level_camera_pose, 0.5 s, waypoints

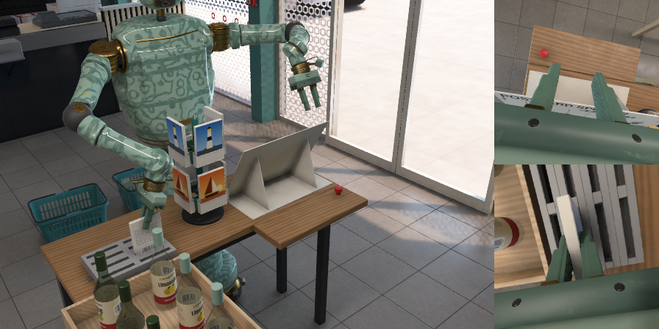R -358 883 1323, -29 93 -23, -60 1 80, 12. L 214 632 1681, 28 88 -38, -81 0 -59, 40. Base. Camera 1772, -2 46 89, 100 3 0
R410721581471593477440501580012 L554658670528588462419500441040 B500500500

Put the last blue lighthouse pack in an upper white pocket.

R410702583471593476440501580008
